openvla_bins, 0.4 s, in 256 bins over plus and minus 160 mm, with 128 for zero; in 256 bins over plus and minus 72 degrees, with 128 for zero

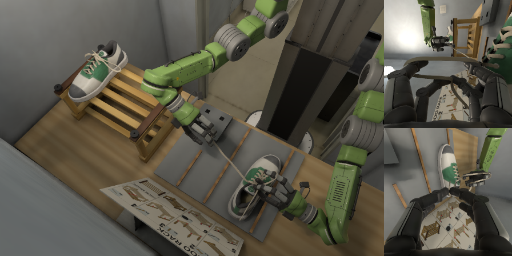R 54 34 914, 65 68 35, 46 2 -89, 0, tips 18 -5 144, 18 10 145, -18 31 146, -18 -37 147. L 217 173 871, -82 -54 17, -11 45 88, 68, tips 19 37 146, 18 -47 147, -18 1 139, -18 11 144. Base. Camera 1024, -4 -49 -87

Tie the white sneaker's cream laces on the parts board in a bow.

137 122 113 153 159 139 0 128 128 128 128 128 128 128 128 128 128 128 128 123 136 123 128 128 128 140 128 128 128 128 128 128 128 128 128 128 128 128 128 128 128
